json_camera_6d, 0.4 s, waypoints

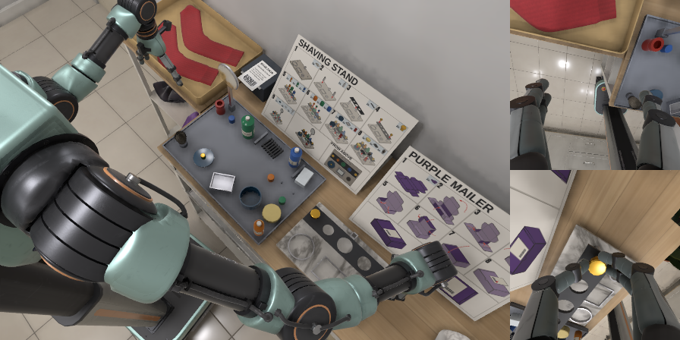R 346 281 894, 1 42 91, -19 89 -41, 16, tips 0 -16 144, 12 13 146, -12 21 147. L -287 -307 1068, 0 42 91, 79 55 -25, 126, tips 0 75 145, 12 -74 147, -12 -74 147. Base. Camera 1032, 0 -41 -91
{"right": {"position": [0.346, 0.281, 0.894], "rotation": [0.982, 0.167, -0.089, -0.189, 0.892, -0.411], "gripper": 0.016, "thumb": [0.000, -0.016, 0.144], "index": [0.012, 0.013, 0.146], "middle": [-0.012, 0.021, 0.147]}, "left": {"position": [-0.287, -0.307, 1.068], "rotation": [0.607, -0.723, 0.330, 0.795, 0.552, -0.254], "gripper": 0.126, "thumb": [0.000, 0.075, 0.145], "index": [0.012, -0.074, 0.147], "middle": [-0.012, -0.074, 0.147]}, "base": [0.000, 0.000, 0.000]}

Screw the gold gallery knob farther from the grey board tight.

{"right": {"position": [0.342, 0.280, 0.895], "rotation": [0.981, 0.174, -0.086, -0.194, 0.891, -0.410], "gripper": 0.026, "thumb": [0.000, -0.022, 0.144], "index": [0.012, 0.018, 0.146], "middle": [-0.012, 0.026, 0.148]}, "left": {"position": [-0.288, -0.307, 1.068], "rotation": [0.607, -0.724, 0.328, 0.795, 0.551, -0.255], "gripper": 0.126, "thumb": [0.000, 0.075, 0.145], "index": [0.012, -0.074, 0.147], "middle": [-0.012, -0.074, 0.147]}, "base": [0.000, 0.001, 0.000]}
